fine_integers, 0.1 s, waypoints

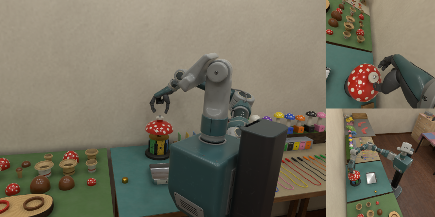R 591 -320 259, 1 0 -100, 87 50 1, 49, tips 15 15 125, 24 79 126, 6 79 125, -10 40 66, -21 39 59. Base. Camera -314 581 653, 67 -68 -29, -70 -71 5
59082,-31970,25888,15693,27146,56,4851,1522,1537,12454,2398,7872,12574,620,7904,12541,-970,4003,6616,-2102,3893,5947,0,0,0

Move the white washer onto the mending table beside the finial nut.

59166,-31987,23289,15569,27267,104,3723,1522,2137,12454,2398,7234,12575,619,7375,12541,-971,4004,6625,-2077,3895,5955,-10,0,-5
